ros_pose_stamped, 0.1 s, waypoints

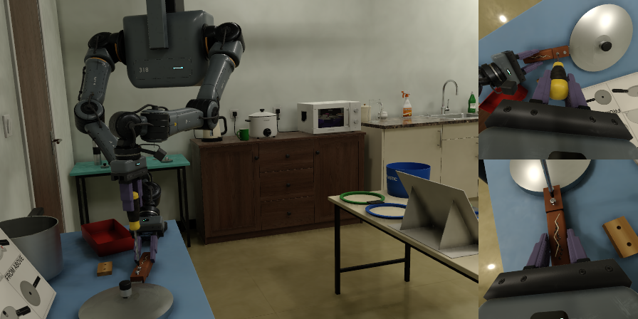R 525 75 34, 69 17 -71, 23 -97 0, 34. L 603 90 216, 1 0 -100, 99 -14 1, 29. Base. Camera 1608 592 513, -96 -20 -17, -20 98 -4
right_pose: {position: {x: 0.5251, y: 0.0747, z: 0.0344}, orientation: {x: -0.918, y: -0.108, z: -0.380, w: 0.045}}
right_gripper: {position: 0.0342}
left_pose: {position: {x: 0.6028, y: 0.0901, z: 0.2161}, orientation: {x: 0.756, y: 0.654, z: 0.003, w: 0.001}}
left_gripper: {position: 0.0285}
base: {forward: 0.0000, left: 0.0000, turn_left: 0.000}

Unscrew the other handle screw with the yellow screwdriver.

right_pose: {position: {x: 0.5252, y: 0.0746, z: 0.0349}, orientation: {x: -0.918, y: -0.110, z: -0.377, w: 0.048}}
right_gripper: {position: 0.0000}
left_pose: {position: {x: 0.6019, y: 0.0913, z: 0.2164}, orientation: {x: 0.941, y: 0.338, z: 0.000, w: 0.000}}
left_gripper: {position: 0.0000}
base: {forward: 0.0000, left: -0.0001, turn_left: 0.000}
